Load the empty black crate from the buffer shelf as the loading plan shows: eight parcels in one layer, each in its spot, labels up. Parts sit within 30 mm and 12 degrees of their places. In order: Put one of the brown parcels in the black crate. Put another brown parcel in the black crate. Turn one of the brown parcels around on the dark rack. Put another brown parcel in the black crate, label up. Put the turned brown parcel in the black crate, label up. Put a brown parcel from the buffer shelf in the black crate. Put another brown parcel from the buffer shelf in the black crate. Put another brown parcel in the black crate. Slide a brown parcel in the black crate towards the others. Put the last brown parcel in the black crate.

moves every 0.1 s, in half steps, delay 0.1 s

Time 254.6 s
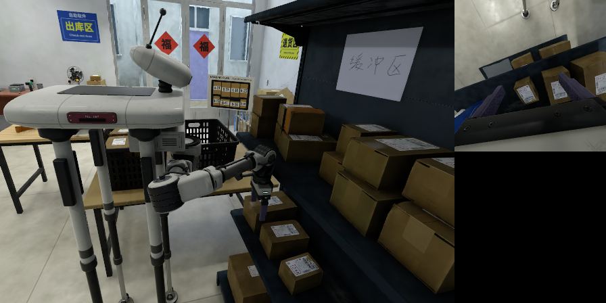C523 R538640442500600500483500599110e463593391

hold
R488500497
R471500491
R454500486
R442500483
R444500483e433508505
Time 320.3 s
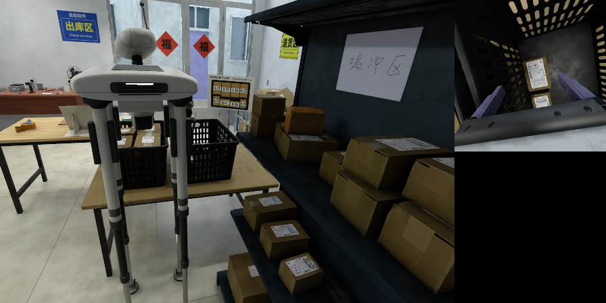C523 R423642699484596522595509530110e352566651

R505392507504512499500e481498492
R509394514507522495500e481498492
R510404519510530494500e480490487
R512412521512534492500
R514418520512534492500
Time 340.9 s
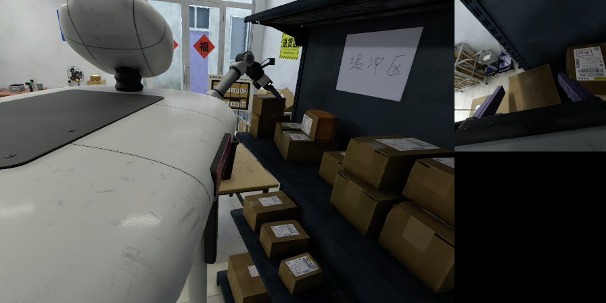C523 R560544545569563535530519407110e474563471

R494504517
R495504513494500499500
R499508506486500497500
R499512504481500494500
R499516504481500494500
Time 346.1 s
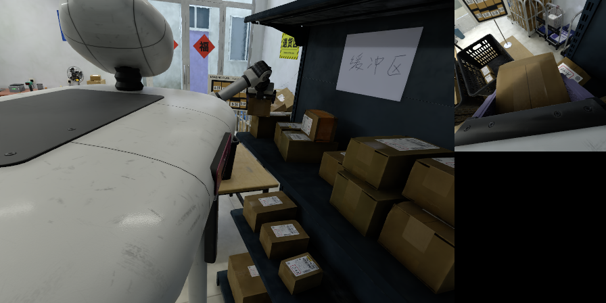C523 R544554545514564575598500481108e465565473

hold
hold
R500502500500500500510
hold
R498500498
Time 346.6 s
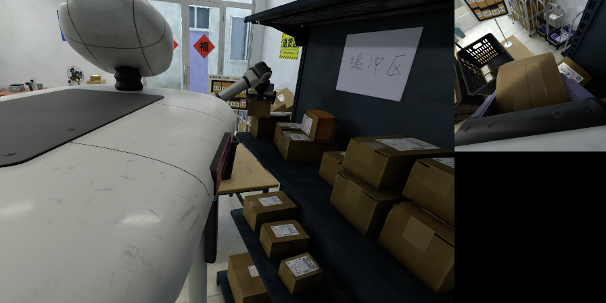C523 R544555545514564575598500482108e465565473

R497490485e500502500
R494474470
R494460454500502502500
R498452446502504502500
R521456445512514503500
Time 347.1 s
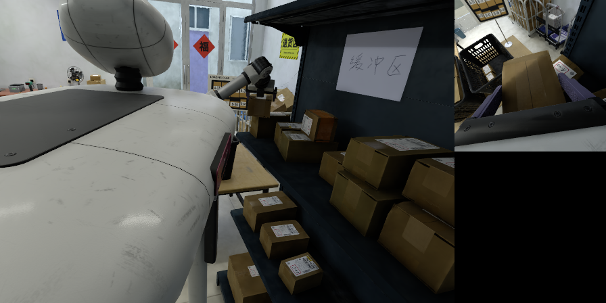C523 R543547536514564575598501481110e464562472

R545460447520524504500
R557464447523528505500
R561464448523530505500
R560466450523530505500
R558466450523530505500
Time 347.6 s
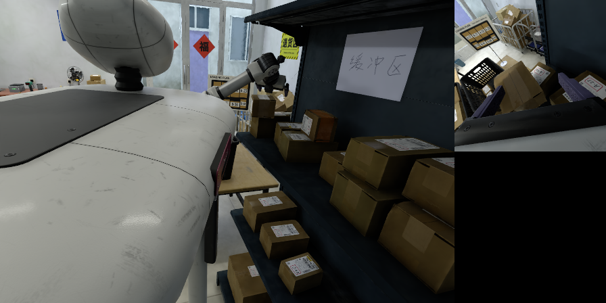C523 R557537522532549581590512458110e465559471

R557468445524530503500
R556468443524530503500e511502498
R554470440525530506500
R553472436525530506500
R550474431526528504500
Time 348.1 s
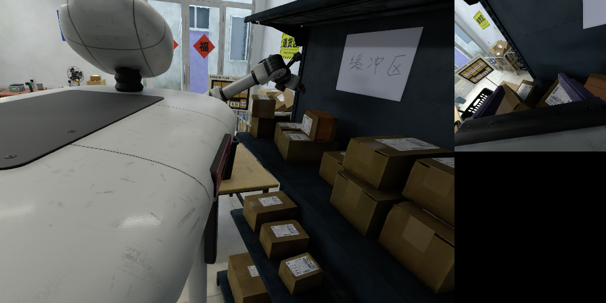C523 R573529506552533579574528439110e467558470

R547476429524528503500
R545478426525528506500
R544478424525528506500
R541480419526528504500
R539482417526530504500
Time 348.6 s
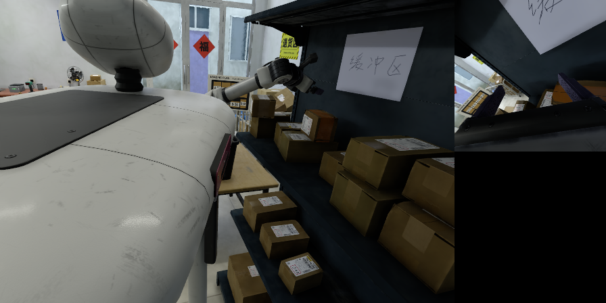C523 R585523486570518569556547431110e469556469

R536486414526530504500
R532488413526528504500
R530490410526528504500e514506501
R526494410526528504500e529526507
R523496409526528502500e527526506
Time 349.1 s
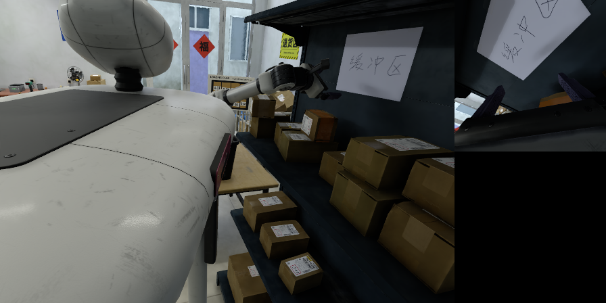C523 R594519462586506551535565433110e473558469

R521498406526528502500
R516500403528528502500
R512502400528528502500
R510506402526528502500
R506510401526528502500
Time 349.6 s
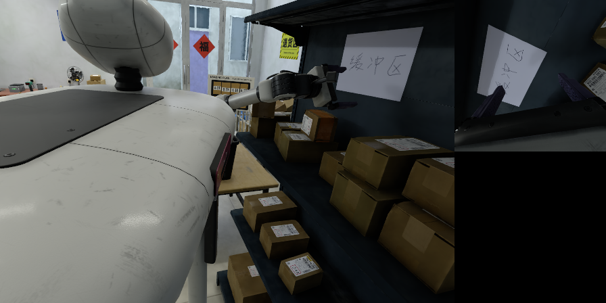C523 R598520436596498528517582445110e476558468

R502512402527528500500
R498512401527528500500e526522502
R494516400527528500500e530526503
R489520401527528500500
R483522402527528500500
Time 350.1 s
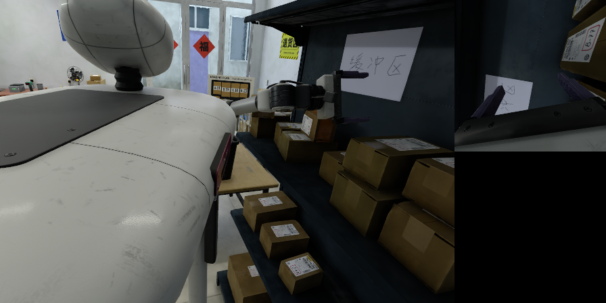C523 R597524409600495501505593465110e481561468

R479524401525528499500
R479528403525530497500
R477530403527530498500
R473530402527528500500e524508495
R472528406525528499500e530512492
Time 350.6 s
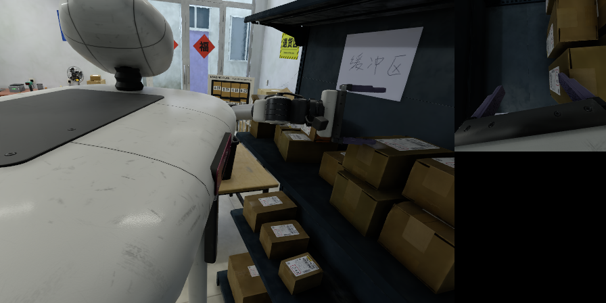C523 R591531382597497474500599488110e484560466

R478526423521524499500e518500492
R484520443515518499500e508488492
R489510467508510500500
hold
hold
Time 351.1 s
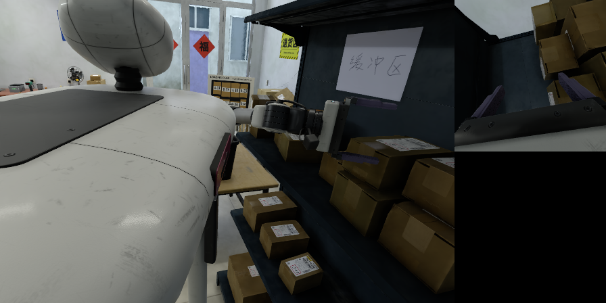C523 R588535369592500461500600500110e487559465

hold
hold
hold
B502501500
B506503501
B512506503
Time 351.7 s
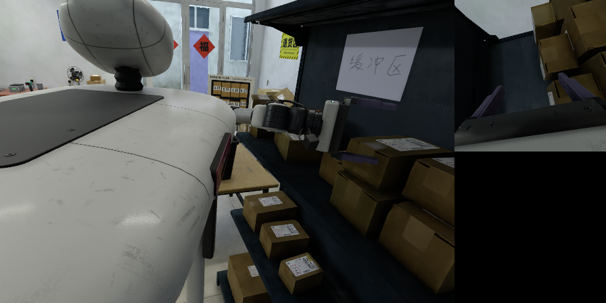C523 R587535370592500461500600500110e486559466

B518510504
B524514505
B530517506
B536519507
R500500502 B541522508
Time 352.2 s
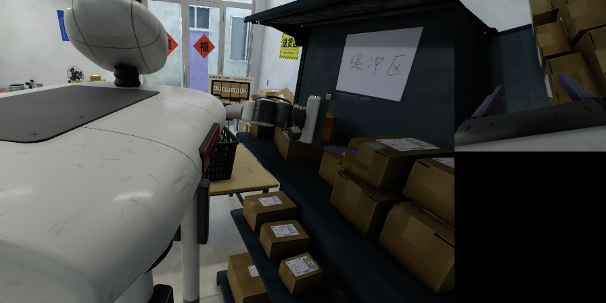C523 R581535388593500463500600500110e478559482

B546525510
B550528511
B554530511
B557531511
B559532512
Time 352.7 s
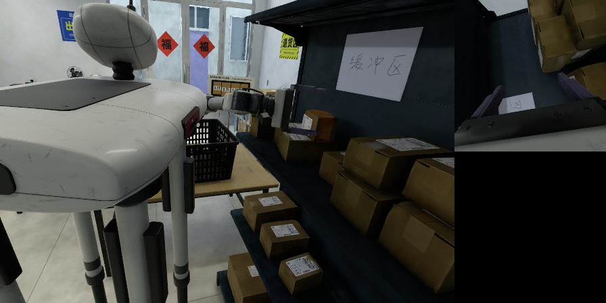C523 R566535422594500467500600500110e460559512

B561534513
B562535513
B563535513
B564535514
B563535514
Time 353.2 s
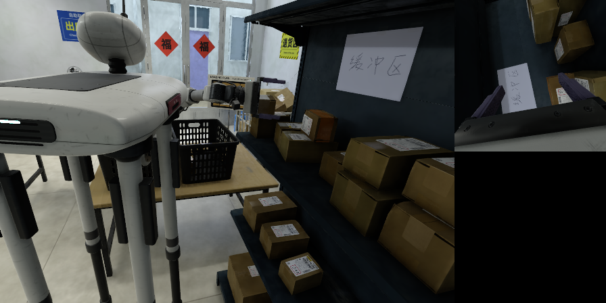C523 R547535464596500472500600500110e436559548

B562534513
B560533512
B558532512
B555531511
B552529511
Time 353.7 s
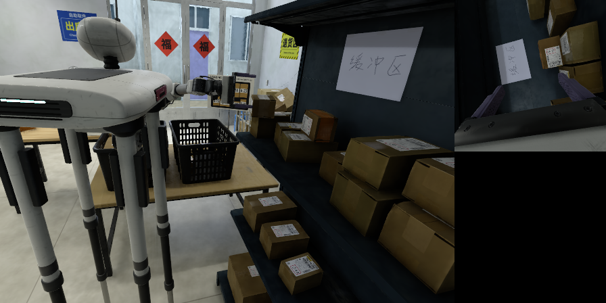C523 R526535502597500476500600500110e411559581

B548526510
B543523509
B538521508
B533518507
B527515506
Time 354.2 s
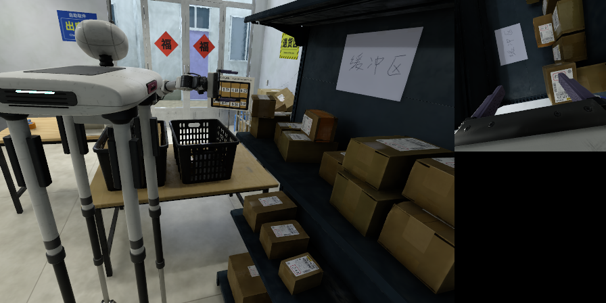C523 R510535528598500479500600500110e393559603

B521512504
B516508503
B509505502
hold
hold
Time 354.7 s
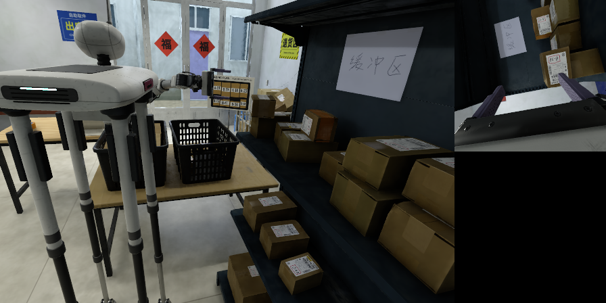C523 R505535537598500480500600500110e387559610

hold
hold
hold
hold
hold
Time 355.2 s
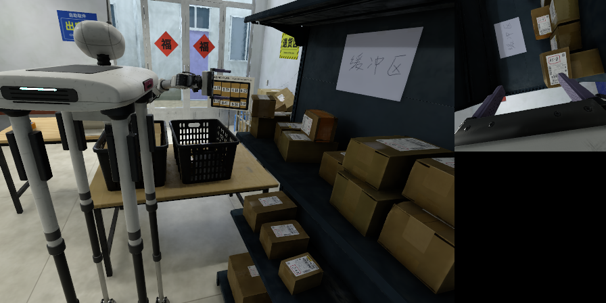C523 R505535536598500480500600500110e387559610

R512518503
R523538507
R533554509
R539560511
R539564509
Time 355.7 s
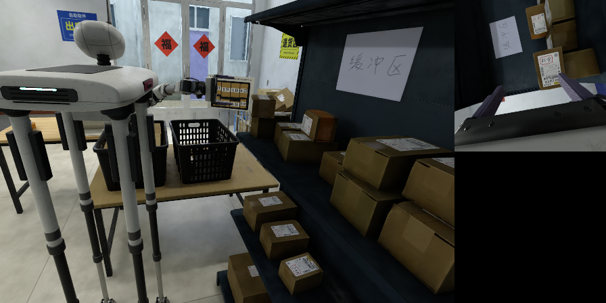C523 R512546538598500480500600500110e393567612

R539564511
R533552509
R523538505
R512522503
hold
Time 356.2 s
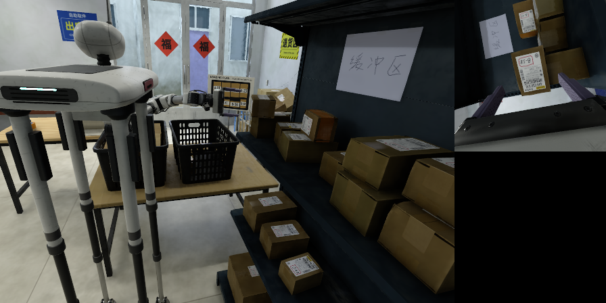C523 R519558540598500480500600500110e399579613

hold
hold
hold
R512498494500496500500
R523498489500492500500e531494489
R532498485500488500500e546488479
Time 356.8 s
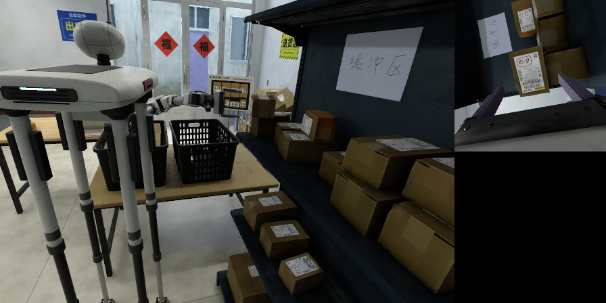C523 R522558539599500483500600500110e403578612

R536498484500488500500
R538498484500490500500
R540498488500492500500
R539500490500494500500
R536500494
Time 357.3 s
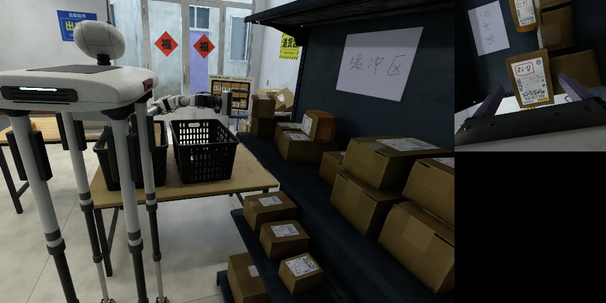C523 R532557536600500491500600500110e415576606

R530500496
R521500499
R511500498
hold
hold
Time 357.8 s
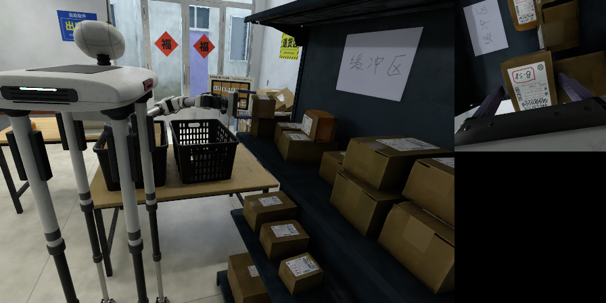C523 R537557535600500492500600500110e418577604

R500500502
hold
hold
R502500498500494500500
R505500497500488500500
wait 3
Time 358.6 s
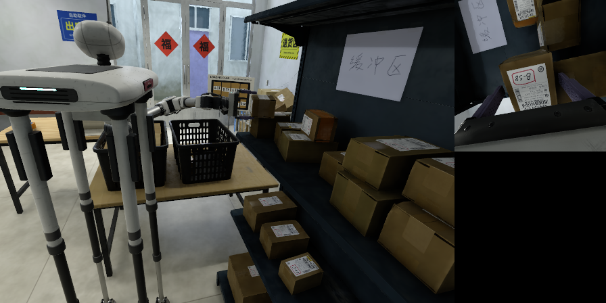C523 R538557535600500497500600500110e421576602

R500500500500500500460
R500500498500500500460
R500500498500500500460
hold
R500500500500500500460
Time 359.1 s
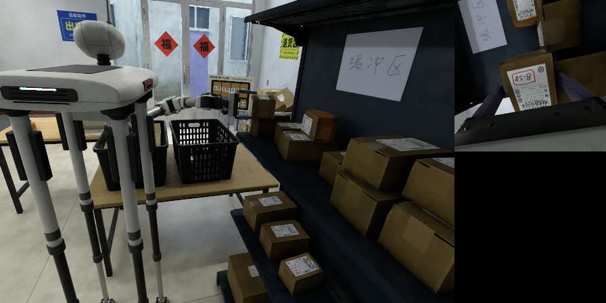C523 R538557535600500497500600500099e421576602

R500500500500500500460
R500498500500500500490
R500498502500500500490
R500496500500500500490
R494486499
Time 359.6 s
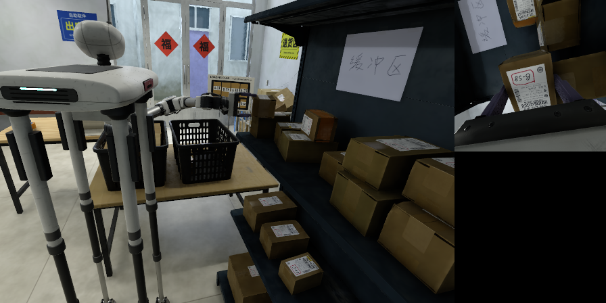C523 R538557535600501497499600500087e421576602

R486470499
R461458508
R441454515500500498500
R438460519e448472521
R451472516
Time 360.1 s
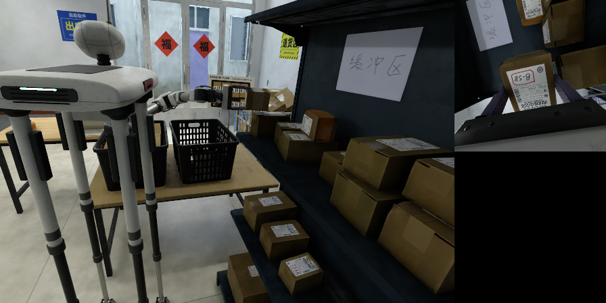C523 R527548537600501497499600500087e412569605

R474486508
hold
R500498500
hold
R497500503
R481508520496500499500
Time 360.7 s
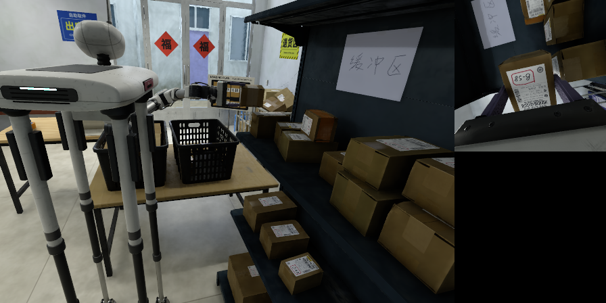C523 R523546538600501497499600500087e408568607

R462520541494498501500
R444530557491498502500
R434536567489498504500
R430540573487496505500
R430540573487496505500
